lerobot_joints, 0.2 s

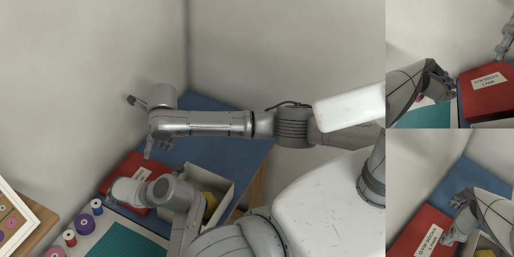R joints 62 -2 -58 61 38 -90 121, 668 160 80, -15 44 -88, 57 -69 -45, 84, tips 10 1 134, 25 101 135, 6 101 135, -12 102 131. L joints 3 18 -29 116 -33 -90 78, 541 292 73, 30 9 -95, -63 -72 -27, 5, tips 16 -38 135, 25 -57 136, 7 -60 136, -11 -59 131. Torso joints 770. Base. Camera -204 411 1132, 63 -27 -73, -41 -91 -1
{"right_j1.pos": 62.0, "right_j2.pos": -2.5, "right_j3.pos": -58.0, "right_j4.pos": 60.8, "right_j5.pos": 38.5, "right_j6.pos": -90.2, "right_j7.pos": 121.3, "right_grip.pos": 81, "right_thumb_x.pos": 10.4, "right_thumb_y.pos": 0.8, "right_thumb_z.pos": 134.0, "right_index_x.pos": 24.6, "right_index_y.pos": 101.2, "right_index_z.pos": 135.3, "right_middle_x.pos": 6.3, "right_middle_y.pos": 101.3, "right_middle_z.pos": 135.4, "right_ring_x.pos": -11.5, "right_ring_y.pos": 101.7, "right_ring_z.pos": 131.2, "left_j1.pos": 2.9, "left_j2.pos": 18.1, "left_j3.pos": -28.5, "left_j4.pos": 116.0, "left_j5.pos": -33.1, "left_j6.pos": -89.6, "left_j7.pos": 77.7, "left_grip.pos": 4, "left_thumb_x.pos": 16.4, "left_thumb_y.pos": -37.9, "left_thumb_z.pos": 134.5, "left_index_x.pos": 25.2, "left_index_y.pos": -57.2, "left_index_z.pos": 136.0, "left_middle_x.pos": 6.6, "left_middle_y.pos": -60.3, "left_middle_z.pos": 135.8, "left_ring_x.pos": -11.3, "left_ring_y.pos": -59.4, "left_ring_z.pos": 131.5, "t1.pos": 769.6, "forward.pos": 0.0, "left.pos": 0.0, "turn_left.pos": 0.0}

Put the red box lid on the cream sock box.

{"right_j1.pos": 64.8, "right_j2.pos": -3.9, "right_j3.pos": -61.2, "right_j4.pos": 57.1, "right_j5.pos": 42.6, "right_j6.pos": -87.5, "right_j7.pos": 126.4, "right_grip.pos": 81, "right_thumb_x.pos": 10.0, "right_thumb_y.pos": 0.4, "right_thumb_z.pos": 134.0, "right_index_x.pos": 24.6, "right_index_y.pos": 101.6, "right_index_z.pos": 135.2, "right_middle_x.pos": 6.3, "right_middle_y.pos": 100.8, "right_middle_z.pos": 135.4, "right_ring_x.pos": -11.5, "right_ring_y.pos": 102.2, "right_ring_z.pos": 131.1, "left_j1.pos": 2.2, "left_j2.pos": 18.3, "left_j3.pos": -26.7, "left_j4.pos": 111.6, "left_j5.pos": -34.7, "left_j6.pos": -86.6, "left_j7.pos": 82.3, "left_grip.pos": 0, "left_thumb_x.pos": 17.4, "left_thumb_y.pos": -42.9, "left_thumb_z.pos": 134.5, "left_index_x.pos": 25.0, "left_index_y.pos": -54.6, "left_index_z.pos": 135.7, "left_middle_x.pos": 6.6, "left_middle_y.pos": -54.3, "left_middle_z.pos": 134.8, "left_ring_x.pos": -11.3, "left_ring_y.pos": -55.9, "left_ring_z.pos": 131.4, "t1.pos": 767.8, "forward.pos": 0.1, "left.pos": -0.1, "turn_left.pos": 0.0}
